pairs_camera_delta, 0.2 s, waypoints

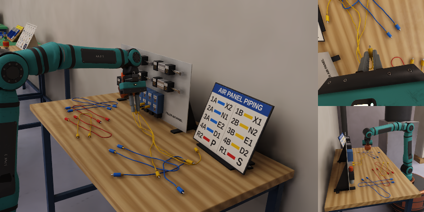R -104 14 1404, 12 99 0, -89 10 -45, 12. Base. Camera 617, 5 -95 -32

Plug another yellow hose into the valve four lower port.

position x=+1 y=-29 z=+54 rotation rx=-0.6 ry=-31.7 rz=-13.5 grip=-12 | base forward=+0 left=+0 turn_left=+0.0
